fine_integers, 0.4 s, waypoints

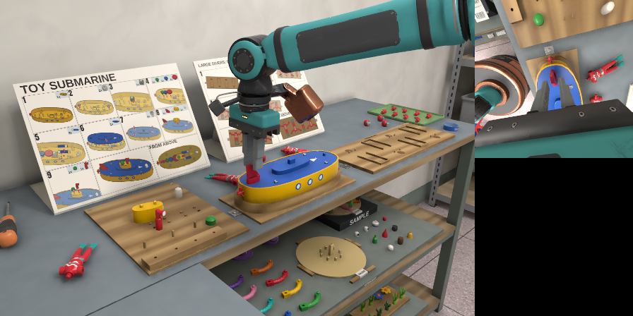R 688 14 102, 0 1 -100, 95 -31 0, 20. Base. Camera 255 755 460, 50 -78 -38, -84 -54 -1
68804,1374,10210,-25378,-18450,-78,1994,0,0,0

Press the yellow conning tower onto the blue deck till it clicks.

73308,6415,12813,-25969,-17620,-66,1994,-8,8,-1
